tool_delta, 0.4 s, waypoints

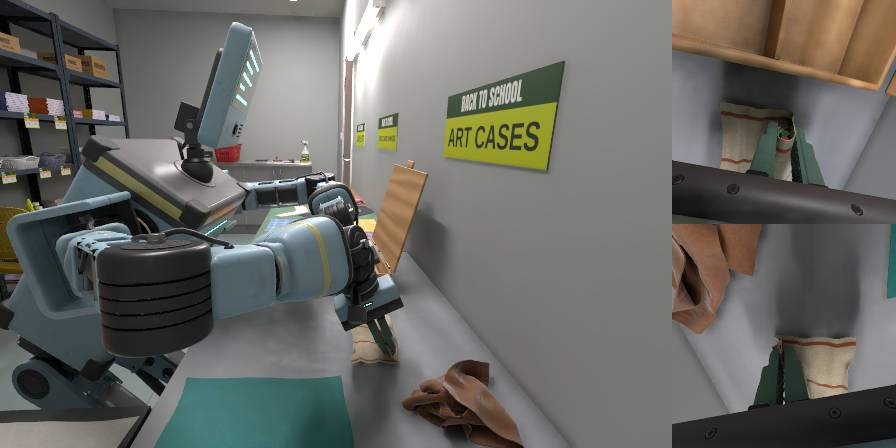R 100 365 575, 41 91 9, -91 41 -6, 4. L 87 367 794, 41 91 4, 91 -41 6, 16. Base. Camera 398, 0 23 97, 100 -2 0

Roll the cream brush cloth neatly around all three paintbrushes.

R500498503500500500497 L500502503500500500493 B500500500
